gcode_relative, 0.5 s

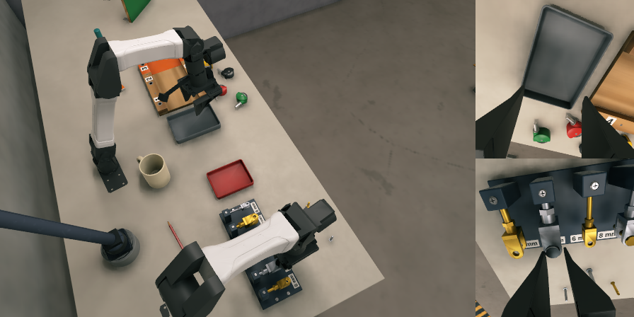R 356 -285 900, 9 0 -100, 4 100 0, 24. L 398 292 931, 2 0 -100, -4 100 0, 75. Camera 178 -439 1779, 24 47 -85, 85 -52 -4

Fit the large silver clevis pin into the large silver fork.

T1 G91 G1 X2.5 Y10.3 Z18.9 A0.0 B-0.2 C-0.3 S17.9
